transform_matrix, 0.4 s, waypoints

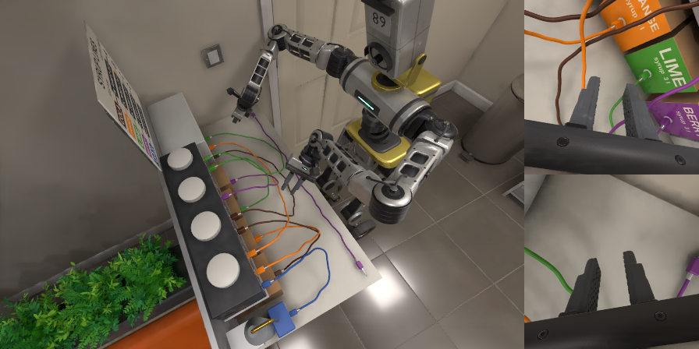R 455 -440 946, 29 -42 -86, -79 -61 3, 27. L 464 69 1032, 69 14 -71, 57 -70 42, 27. Base. Camera 660 432 1821, -16 -50 -85, -88 47 -12
right matrix: 0.539 -0.791 0.289 0.455 -0.669 -0.611 -0.423 -0.440 0.512 0.034 -0.859 0.946; gripper: 0.027
left matrix: 0.445 0.572 0.689 0.464 0.697 -0.705 0.135 0.069 0.563 0.420 -0.712 1.032; gripper: 0.027
base: 0.000 0.000 0.000

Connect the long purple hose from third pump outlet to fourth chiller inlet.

right matrix: 0.188 -0.977 0.097 0.386 -0.845 -0.211 -0.492 -0.456 0.501 0.011 -0.865 0.924
left matrix: 0.257 0.860 0.441 0.406 0.770 -0.458 0.444 0.199 0.584 0.225 -0.780 0.977
